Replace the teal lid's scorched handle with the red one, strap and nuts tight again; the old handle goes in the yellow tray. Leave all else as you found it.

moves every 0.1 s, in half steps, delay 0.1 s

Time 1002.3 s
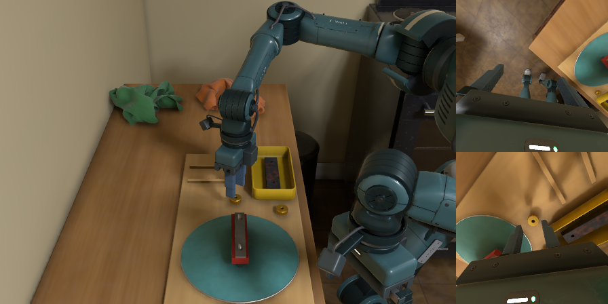C534 R504674467500600500545501589039e534600533 L546641361500600500456500590110e615595334

R500500500500500500500
hold
R500502500
R500516500
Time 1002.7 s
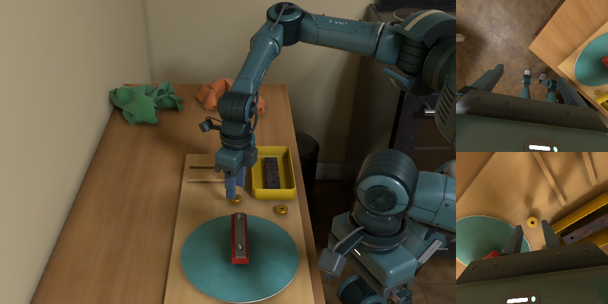C534 R504674467500600500544500590039e534601533 L546641361500600500456500590110e615595334

R501530503
R501536503
R500532500
R500522500
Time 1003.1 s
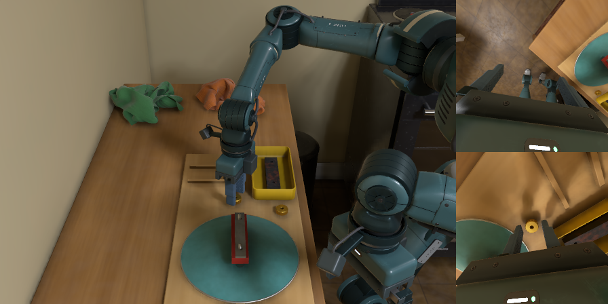C534 R504680468500600500544500590039e534603533 L545641361500600500456500590110e615595334

R500512500
hold
hold
R501498498500498500481
hold
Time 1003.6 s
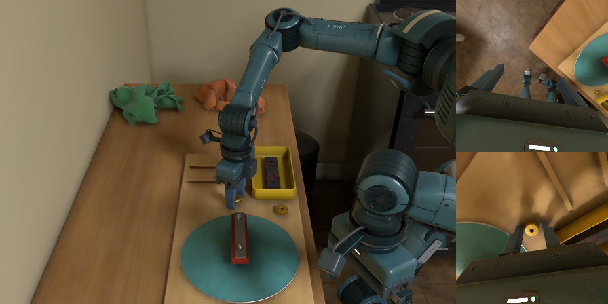C534 R504682468500600500544500590039e533604532 L545641361500600500456500590110e615595334

R500500500
hold
hold
hold
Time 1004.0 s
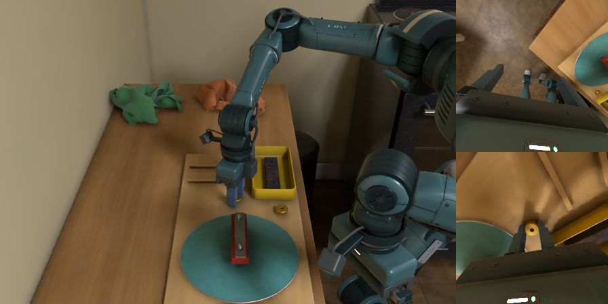C534 R504682468500600500543500590026e533604532 L545641361500600500456500590110e615595334

R500500500500500500494
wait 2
R498482499500494500500
R499460494500486500500
R501434484500472500500
R500420469500456500500
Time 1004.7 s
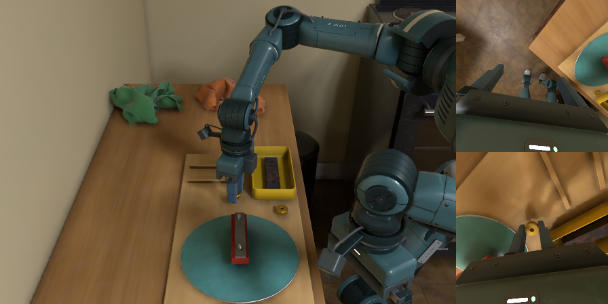C534 R504677467500600500537500593026e534603533 L545641361500600500456500590110e615595334

R501422446500448500500
R502432428500444500500
R502448414500444500500e480476426
R501462404500444500500e481478413
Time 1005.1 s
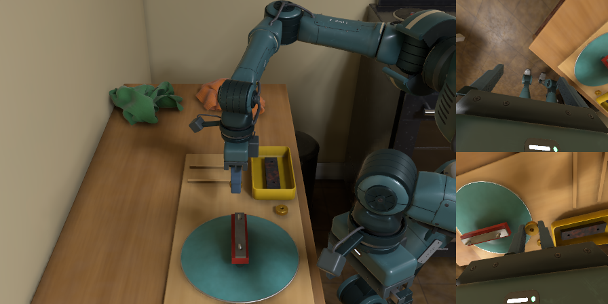C534 R504661455500600500500500600026e532597526 L545641361500600500456500590110e615595334

R501474400502444501500
R501480400500444500500
R503484398500444500500
R503490401500446500500
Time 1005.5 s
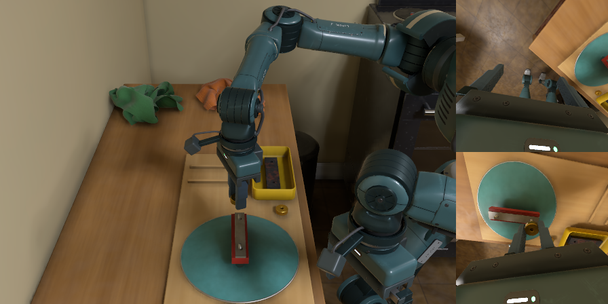C534 R505656435501600500461500592026e528594507 L545641361500600500456500590110e615595334

R503506408499448502500
R502522421499452502500
R501532453499466502500
R500532481500480500500
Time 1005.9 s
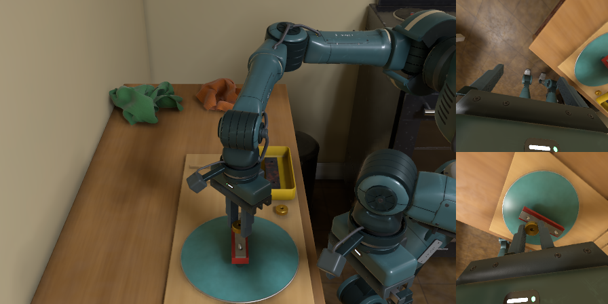C534 R505658417500600500431500573026e529597489 L545641361500600500456500590110e615595334

R499520497
R500510500
hold
hold
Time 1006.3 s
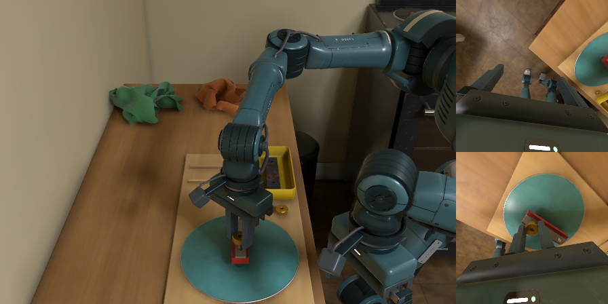C534 R505662416500600500427500569026e530599486 L545641361500600500456500590110e615595334

hold
R498502499
R498504499
R500508500
R499510502
R499510502
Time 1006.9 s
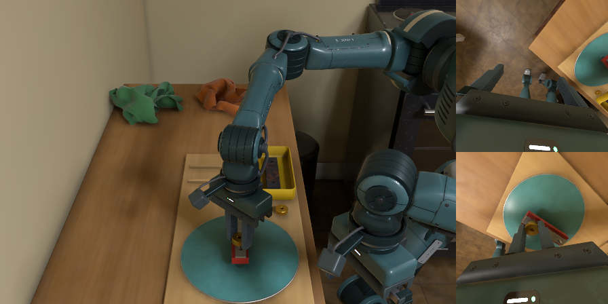C534 R505663416500600500428500569026e530600485 L545641361500600500456500590110e615595334

R500510500
R500512500
R500500500
R498498499
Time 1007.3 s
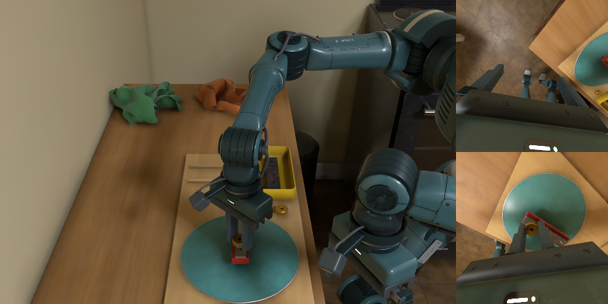C534 R505664416500600500428500569025e530601485 L546641361500600500456500590110e615595334

hold
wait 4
R500502500
R500506500
R500508500
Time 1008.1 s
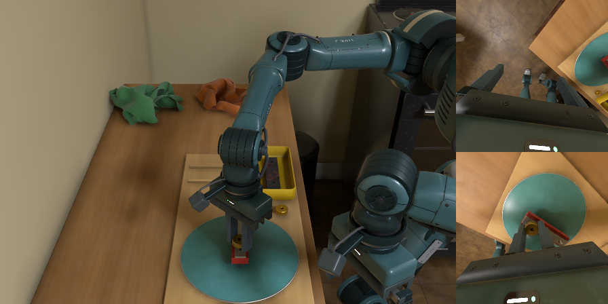C534 R505664416500600500428500569025e530601485 L546641361500600500456500590110e615595334

R500510500
R500510500
R498510499
R500508500
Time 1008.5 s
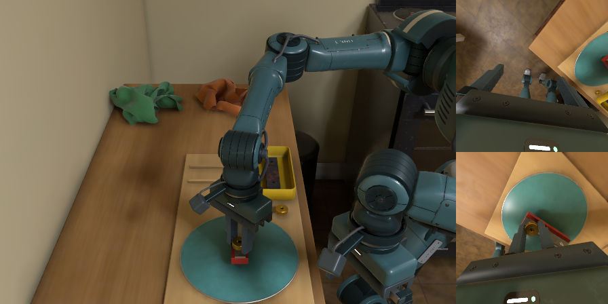C534 R505665416500600500428500569026e530601485 L546641361500600500456500590110e615595334

hold
R500500500
hold
hold
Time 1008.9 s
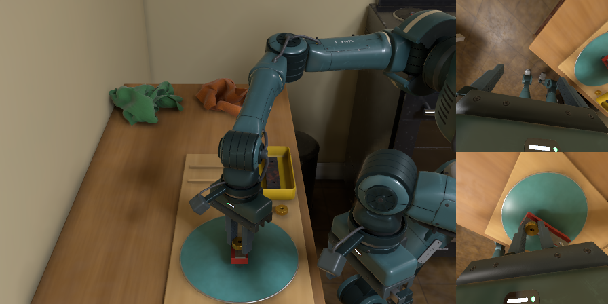C534 R505665416500600500428500569025e530601485 L545641361500600500456500590110e615595334

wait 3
R498502499500548500500
R497502501500598500500
R499502502499622502500
R499502502499624502500
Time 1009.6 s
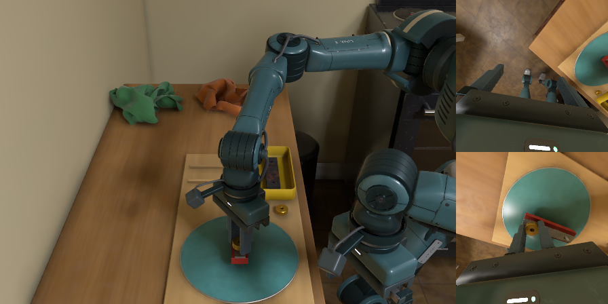C534 R505665416500600500453500588025e530601485 L546641361500600500456500590110e615595334

R499502502497624501500
R499502502498624499500
R499502502498624499500e501488498
R499502502500624500500
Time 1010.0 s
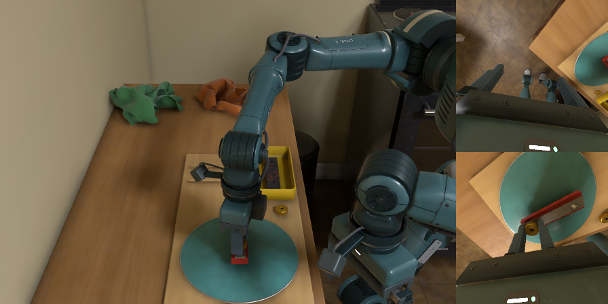C534 R505665416500600500539500592025e530601485 L546641361500600500456500590110e615595334

R499502502500624500500
R499502502499624502500
R499502502499624502500
R501502503500624500500
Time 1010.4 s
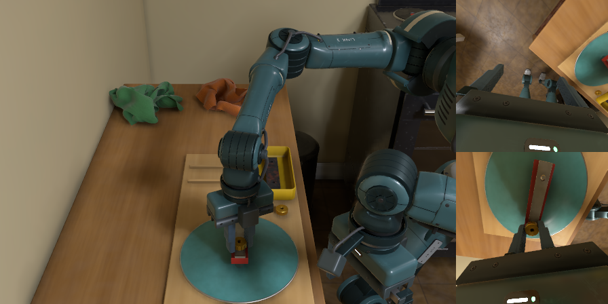C534 R505666416500600500596500528025e530599485 L546641361500600500456500590110e615595334

R501502503500624500500
R501502503500624500500
R501502503500624500500
R500502500500624500500e503486495
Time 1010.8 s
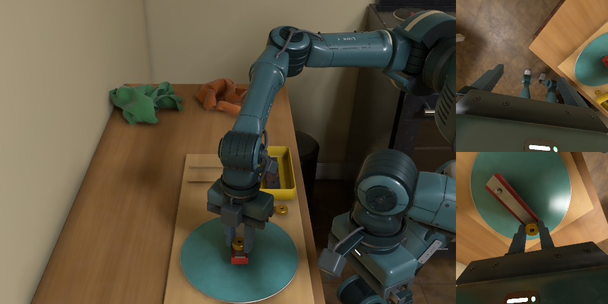C534 R505666416500600500583500444025e530598485 L546641361500600500456500590110e615595334

R500502500499624502500
R500502500499624502500
R500502500498624499500
R500502500498624499500
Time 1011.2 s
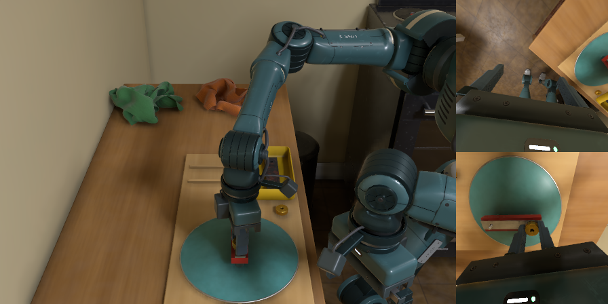C534 R505666416500600500509500400025e531595484 L546641361500600500456500590110e615595334

R500502500497624501500
R500502500499624502500
R498502499500622500500
R498502499498618499500e505482492
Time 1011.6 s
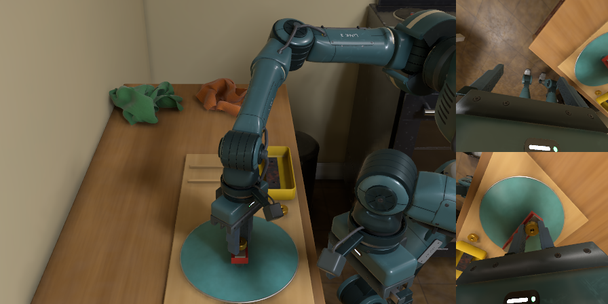C534 R505666416500600500429500429025e531593484 L546641361500600500456500590110e615595334

R498502499499576502500
R498502499499530502500
hold
hold
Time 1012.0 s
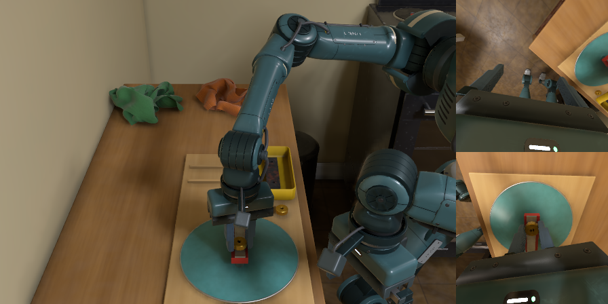C534 R505666416500600500402500478025e532591482 L546641361500600500456500590110e615595334

R498502499500498500510
R498502499500488500508
R498502499500450500500
R501498498500412500500
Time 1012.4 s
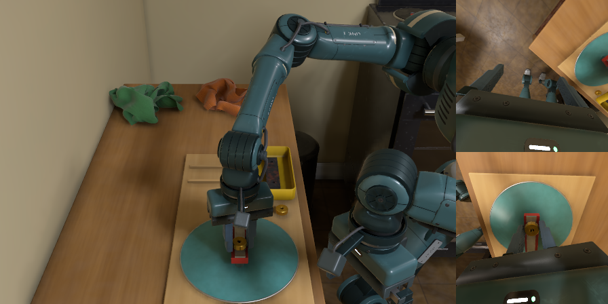C534 R505666416501600500403501475033e532591482 L546641361500600500456500590110e615595334

R500498500500390500500
R500500500500382500500
R500500500500382500500
R500500500502382501500
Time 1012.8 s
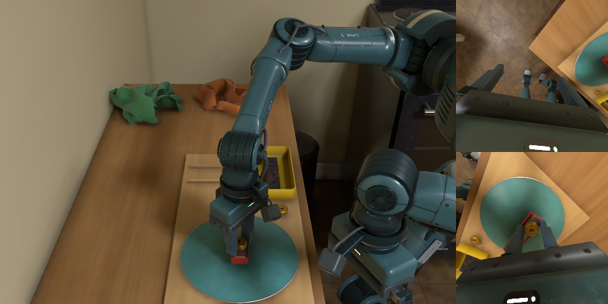C534 R505666416501600500442500418033e531594483 L545641361500600500456500590110e615595334

R500500500502382501500
R500500500500382500500
R500500500500382500500
R500498500500382500500
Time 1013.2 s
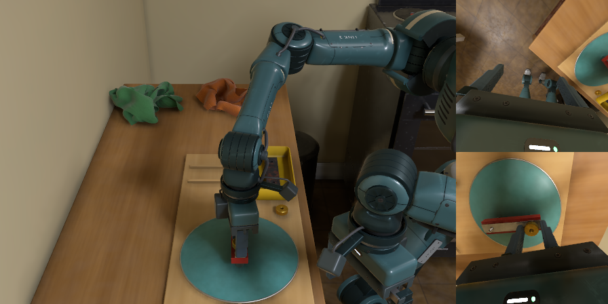C534 R505666416500600500523500403033e530596484 L545641361500600500456500590110e615595334

R500500500502382501500
R500500500502380501500
R501500498501380498500
R500498500501382498500
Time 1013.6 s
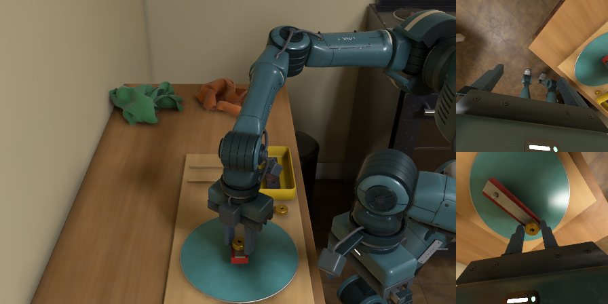C534 R505666416500600500588500452033e530598485 L545641361500600500456500590110e615595334

R500500500500382500500
R500500500500382500500e500498500
R500500500502382501500
R500500500502382501500
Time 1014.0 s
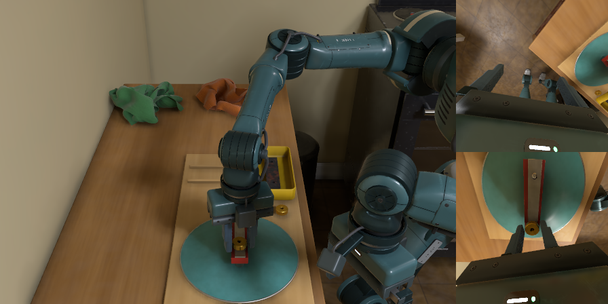C534 R505666416500600500594500534033e530599485 L545641361500600500456500590110e615595334

R502500501500382500500
R500500500500382500500
R500500500500382500500
R500500500503382499500
